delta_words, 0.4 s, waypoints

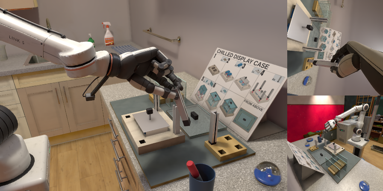R 77 274 610, 82 52 -23, 34 -13 93, 13, tips 21 49 176, 33 82 178, 9 83 177, -15 61 80, -32 60 72. Base. Camera 1430, -2 42 91, 100 6 0

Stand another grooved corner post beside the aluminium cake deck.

R left 81 down 5 away 15 tipnear 7 ccw 27 tipleft 6 close 12t503533487i498482493m499484492r500500500l501500500 B500500500
